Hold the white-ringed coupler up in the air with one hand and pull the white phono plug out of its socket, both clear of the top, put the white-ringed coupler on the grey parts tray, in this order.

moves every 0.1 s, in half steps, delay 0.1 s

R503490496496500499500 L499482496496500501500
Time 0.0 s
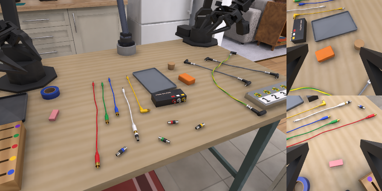C535 R436558359574567499494506400066 L560559431429564473477516596066

R507492495494496501500 L497482495
R517496497489490504500 L493482493494498499500
R533502496482480509500 L488480488492496497500
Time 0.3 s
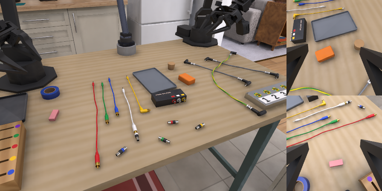C535 R436558359574567499494505400066 L560559431429564473478516596066

R554508493473466516500 L483480483490494496500
R572514492465454525500 L471476479489494494500
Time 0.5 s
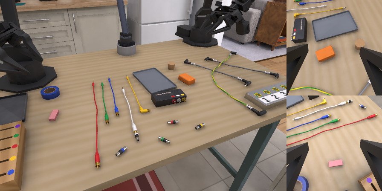C535 R437559359573569500497503400066 L560559430429565472476516596066

R587518490456444529484 L464472472487492492480
R597520488452438532500 L457470466486490487500
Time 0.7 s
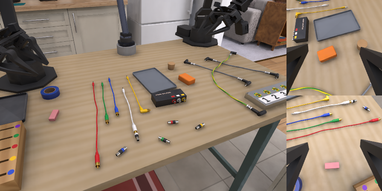C535 R442561359568573503508496400066 L559559429431566470475517595066

R602522487450436534500 L450464459484490487500
R604522485450434534500 L443462452480488484500
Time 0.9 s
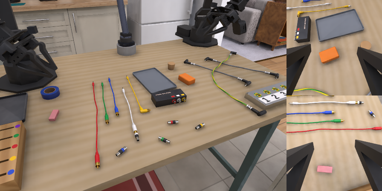C535 R449563359561579505525486404050 L556559427434567467473519594054

R604522485448434534500 L438462447479486482500
R604520483448434534500 L435464442479484482500
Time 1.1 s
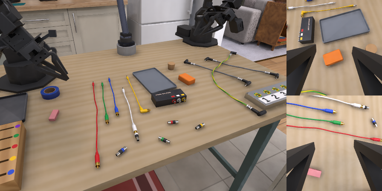C535 R456566359551586505543479412050 L553558424438569463470523593046

R606518484448434534500 L433466442479484480500
R607518482448432534500 L433466442479484480500
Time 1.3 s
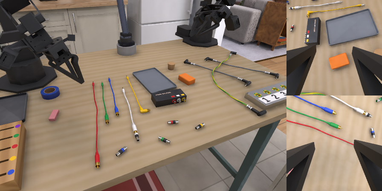C535 R466570358540592501565473429050 L547557419445571456467529590046

R607520482448432534500 L433464442477484480500
R605524479448432534500 L435464442479486480500
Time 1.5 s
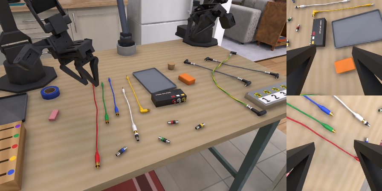C535 R472572357533594497576472441050 L543557416450572453464533588046

R601528479450434532500 L436464445479486482500
R595534476450434532500 L444464450480488484500
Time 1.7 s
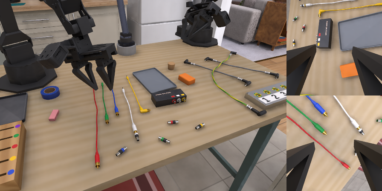C535 R479575356524596489588474460050 L538556412457573448462538584046

R590542473450434532500 L449464455480490486500
R576548470452436530500 L456464460482492489500
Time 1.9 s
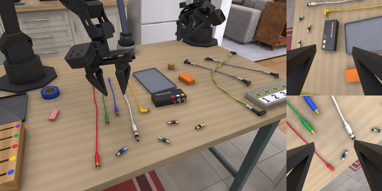C535 R486579355517597481596479480050 L534555408463574444461542582046

R560552470457442527500 L461466465483494491500
R541544473464452520500 L468466472487496494500
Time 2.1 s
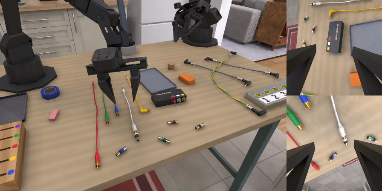C535 R492584353512595472599487499050 L531555406467573440460546579046

R529532474471464515500 L475468480489496496500
R519514481478476508500 L482470485
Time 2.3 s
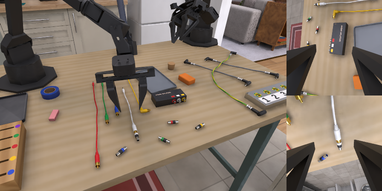C535 R495589351509593464599496514050 L529554404470573438460549577046

hold
hold
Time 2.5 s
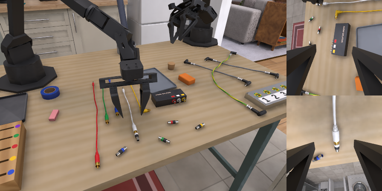C535 R496592349508591459597501522050 L528554402472572437460551576046

hold
R509490497498496498480
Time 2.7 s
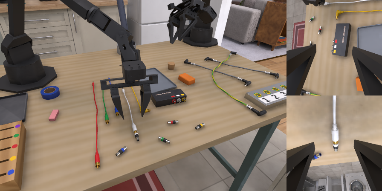C535 R496593349509590458597502524050 L528554402472572437460551576046

R506498489499500496500 L490472496
R505508481501502496500
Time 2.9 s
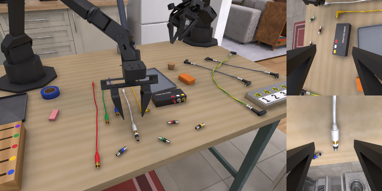C535 R496593349509590458597502524042 L528554402472572437460551576046

R505518472501506494500
R503522470501506494490
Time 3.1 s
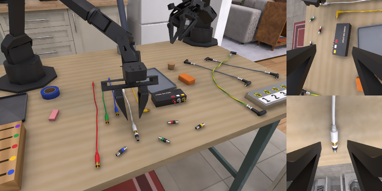C535 R497594349509590458597502524030 L528554402472572437460551576046

R508518475
R511510482499504494500
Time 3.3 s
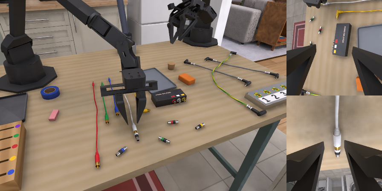C535 R496597347508591459597502523021 L528554402472572437460551576046

R511502486
hold
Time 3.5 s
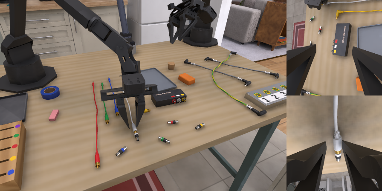C535 R496600346508591459597501522020 L528554402472572437460551576046

hold
R508486487497502493480
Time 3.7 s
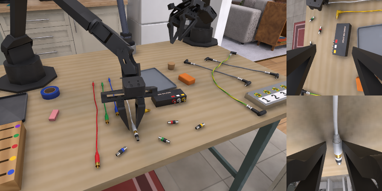C535 R496601346508591459598501522020 L528554402472572437460551576046

hold
hold
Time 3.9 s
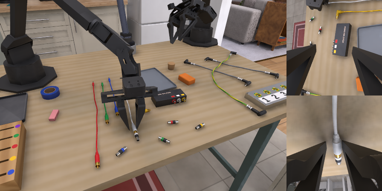C535 R497601346509591459598501522011 L528554402472572437460551576046

hold
hold
